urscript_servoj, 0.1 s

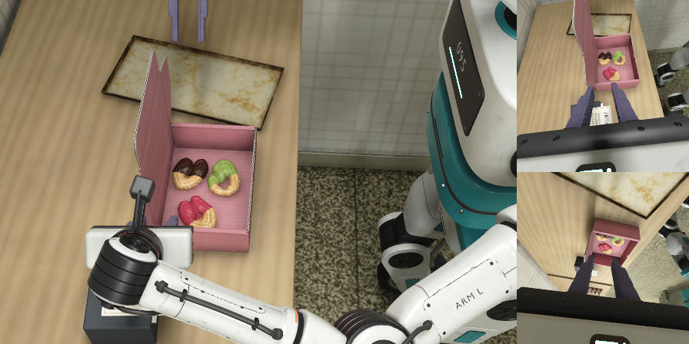R joints 67 39 -35 70 93 -102 -63, 561 -222 238, 4 62 -78, -100 2 -3, 36. L joints 75 34 -47 60 99 -97 -66, 588 175 239, 0 -65 -76, -100 1 -1, 36. Torso joints 387. Base. Camera 443 661 1094, -1 -56 -83, -100 1 0
servoj([1.1687, 0.6790, -0.6088, 1.2153, 1.6248, -1.7856, -1.0972]) # right
rq_move(183) # right
servoj([1.3049, 0.5874, -0.8213, 1.0389, 1.7339, -1.6878, -1.1436]) # left
rq_move(183) # left
set_torso([0.387])
set_base([0.000, 0.000, 0.0000])

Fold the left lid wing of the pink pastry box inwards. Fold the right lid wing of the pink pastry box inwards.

servoj([1.2332, 0.6019, -0.6323, 1.0228, 1.5842, -1.7730, -1.1483]) # right
servoj([1.4050, 0.4365, -0.8633, 0.7337, 1.6840, -1.7288, -1.3164]) # left
set_base([0.000, 0.000, 0.0001])
